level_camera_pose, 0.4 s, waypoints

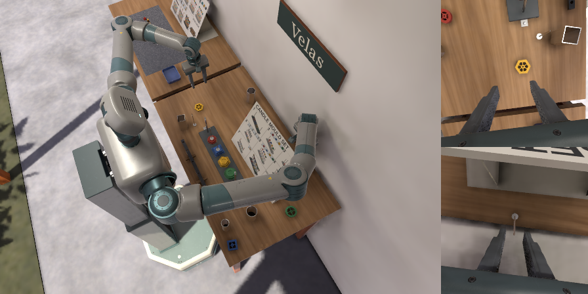R 333 1340 666, 13 99 6, -44 0 90, 34. L -191 1274 1029, 1 100 0, -90 0 -44, 60. Base. Camera 2335, -5 89 45, 100 6 0
R583835416513599506456500590034 L452818507501600500410500456060 B500500500

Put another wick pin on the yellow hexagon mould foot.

R583842417512599507456499590034
